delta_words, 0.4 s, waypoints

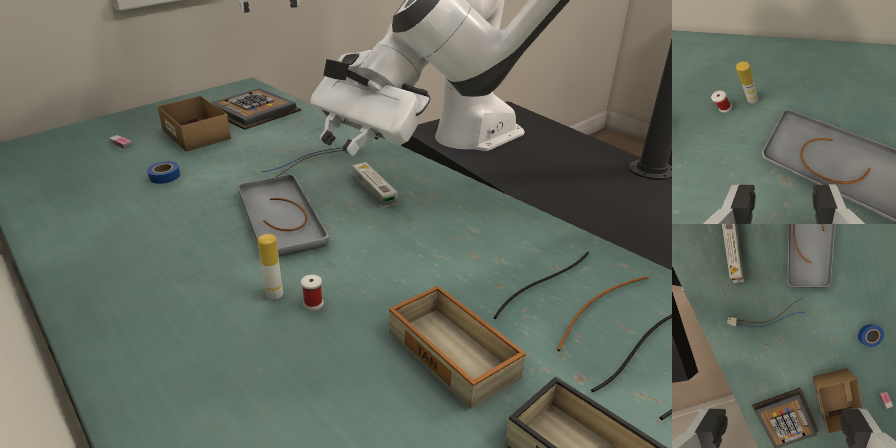R -133 203 1094, 3 99 -13, -95 -2 -31, 80. L -13 363 821, -61 59 -54, -67 -1 74, 40. Camera 1331, -3 53 85, 100 5 0

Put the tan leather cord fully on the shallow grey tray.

R right 0 tipaway 0 L right 39 up 34 away 11 tipaway 0
